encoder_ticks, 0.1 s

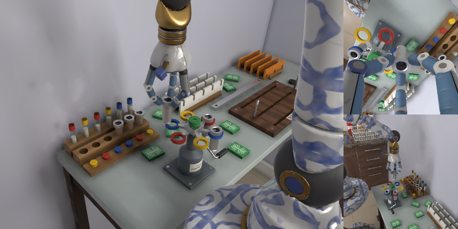R joints 4 5 -4 118 0 57 -9, 418 -45 252, 1 0 -100, 100 3 1, 26, tips 0 -20 146, 19 11 146, -18 10 146. Torso joints 534. Base. Camera -12 408 653, 55 -60 -58, -71 -70 5
2091,2106,2008,3385,2051,2694,1945,26,0,-20,146,19,11,146,-18,10,146,534,0,0,2048

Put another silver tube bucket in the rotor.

2110,2013,1990,3461,2039,2717,1929,11,0,-10,142,7,4,140,-6,4,140,534,0,0,2048
